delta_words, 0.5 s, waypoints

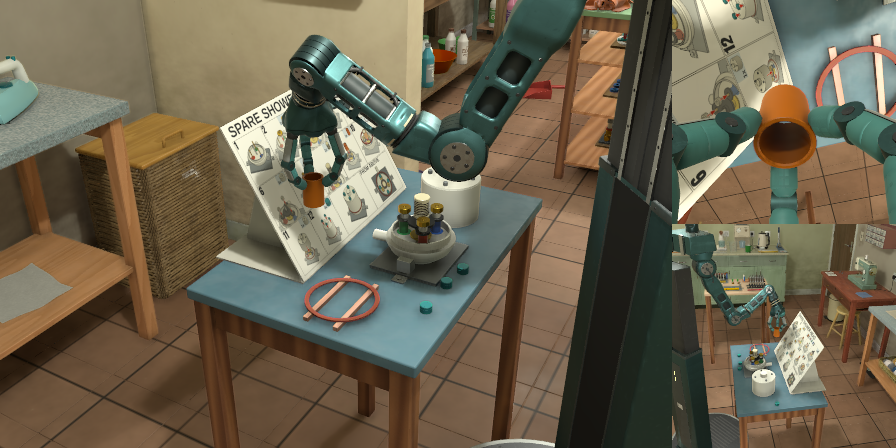R -57 567 1207, 0 100 0, 23 0 -97, 33, tips 0 -25 152, 22 13 152, -21 12 152. Base. Camera 766, -1 48 88, 100 2 0

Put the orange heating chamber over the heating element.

R up 1 close 15t500511496i487493494m514492494 B446500500
